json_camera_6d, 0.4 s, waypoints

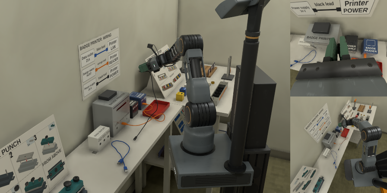R -18 -160 1924, -89 33 31, 16 -40 90, 11. Base. Camera 978, 0 -91 -41
{"arm": {"position": [-0.018, -0.160, 1.924], "rotation": [-0.418, -0.855, -0.307, 0.164, -0.403, 0.900], "gripper": 0.011}, "base": [0.000, 0.000, 0.000]}

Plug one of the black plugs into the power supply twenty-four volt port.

{"arm": {"position": [-0.020, -0.156, 1.928], "rotation": [-0.417, -0.857, -0.303, 0.173, -0.402, 0.899], "gripper": 0.000}, "base": [0.000, 0.000, 0.001]}
